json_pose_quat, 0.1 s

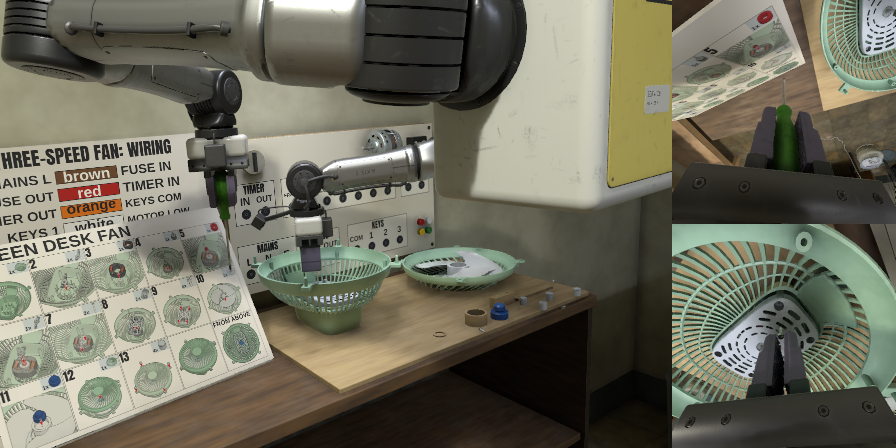R 591 -41 124, 0 0 -100, 83 -56 0, 6. L 543 163 294, 0 0 -100, -56 -83 0, 19. Base. Camera -314 591 431, 77 -60 -20, -62 -78 -6
{"right": {"position": [0.591, -0.041, 0.124], "rotation": [0.001, 0.884, 0.467, -0.002], "gripper": 0.006}, "left": {"position": [0.543, 0.163, 0.294], "rotation": [0.001, -0.956, 0.293, 0.000], "gripper": 0.019}, "base": [0.000, 0.000, 0.000]}

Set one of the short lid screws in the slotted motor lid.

{"right": {"position": [0.597, -0.033, 0.107], "rotation": [0.003, 0.883, 0.469, 0.001], "gripper": 0.007}, "left": {"position": [0.543, 0.162, 0.294], "rotation": [0.000, -0.956, 0.293, 0.000], "gripper": 0.012}}
